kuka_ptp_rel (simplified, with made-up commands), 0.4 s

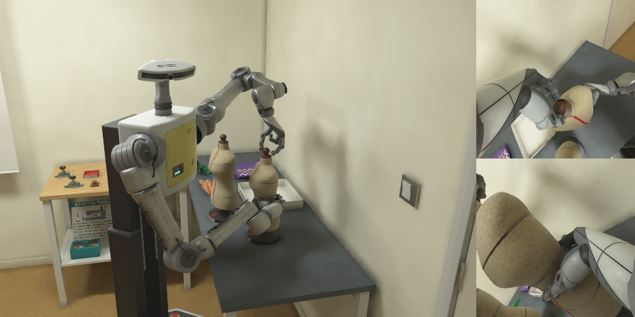R joints 22 1 -58 98 72 -31 38, 357 317 198, -63 77 -7, 77 64 0, 88, tips 9 -7 134, 25 97 136, 6 98 136, -11 101 132. L joints 74 108 -58 136 -82 82 -109, 352 329 423, -33 -14 -94, -87 -35 35, 37, tips 14 -23 134, 26 -77 135, 7 -77 135, -11 -44 71. Torso joints 804. Base. Camera 893 -1259 985, -37 86 -34, 92 39 0

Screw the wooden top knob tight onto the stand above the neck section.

R: PTP_REL {A1 -0.01, A2 -0.02, A3 -0.01, A4 0.00, A5 -0.06, A6 0.00, A7 0.03}
R: GRIP(72.9)
L: PTP_REL {A1 0.58, A2 -5.17, A3 1.22, A4 0.32, A5 1.23, A6 13.87, A7 44.83}
L: GRIP(33.3)
L: SET_thumb({thumb_x 1.0, thumb_y -1.8, thumb_z 0.4})
